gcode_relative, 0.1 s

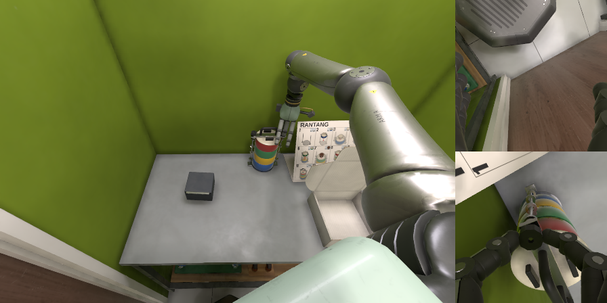R 620 -539 1052, 0 0 -100, -74 67 0, 20, tips 0 -20 144, 23 90 139, 0 18 146, -23 92 138. L 163 196 815, -22 0 -98, -56 82 12, 126, tips 0 76 145, 23 -74 147, 0 -74 147, -23 -74 147. Base. Head -24 46. Camera 128 -35 1598, 63 -28 -72, -41 -91 0

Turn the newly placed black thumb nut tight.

T1 G91 G1 X0.0 Y0.0 Z0.0 A0.1 B0.1 C-10.0 S5.0
T1 M100 (thumb) 0.0 -2.5 0.8
T1 M100 (index) 0.0 -0.9 1.1
T1 M100 (middle) 0.0 3.0 1.2
T1 M100 (ring) 0.0 2.1 -0.5
